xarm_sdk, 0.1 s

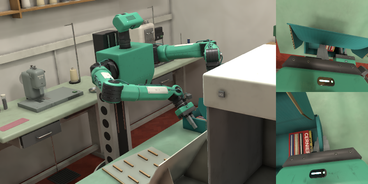R 651 -136 835, 64 0 -77, -1 -100 -1, 9. L 681 7 975, 5 -1 -100, -1 -100 1, 0. Base. Camera 1647 -1607 1650, -65 69 -32, 74 66 -8
right.set_servo_cartesian([650.8, -135.8, 834.7, -179.4, -39.8, -1.2])
right.set_gripper_position(70)
left.set_servo_cartesian([681.5, 7.4, 975.3, 179.7, -2.9, -0.6])
left.set_gripper_position(0)
base.move(0.0, 0.0, 0.0)

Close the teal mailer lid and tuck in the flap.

right.set_servo_cartesian([651.5, -135.7, 821.1, -179.3, -39.9, -1.5])
right.set_gripper_position(0)
left.set_servo_cartesian([640.1, 17.7, 976.3, 179.7, -11.9, -0.6])
base.move(0.1, 0.0, 0.0)
